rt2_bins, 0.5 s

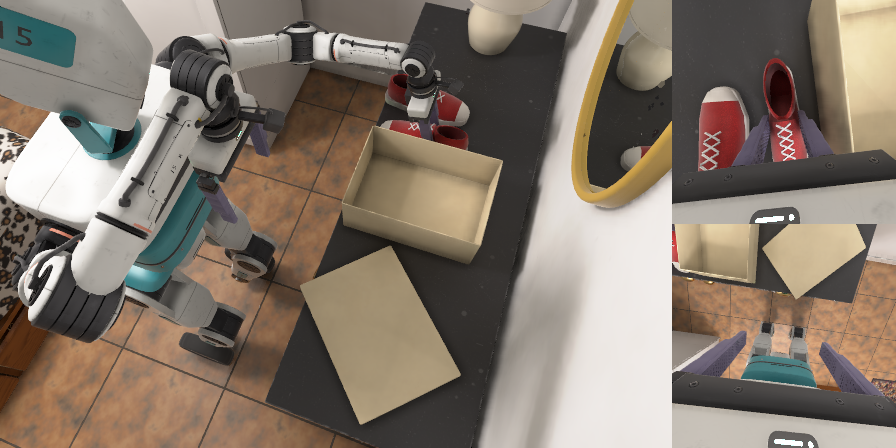R 305 15 410, 0 0 -100, 0 -100 0, 128. L 557 469 56, 25 0 -97, 0 -100 0, 48. Camera 625 -309 1133, -18 38 -91, 94 35 -5

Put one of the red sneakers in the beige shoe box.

0 128 128 128 128 128 128 0 128 129 189 129 127 128 186
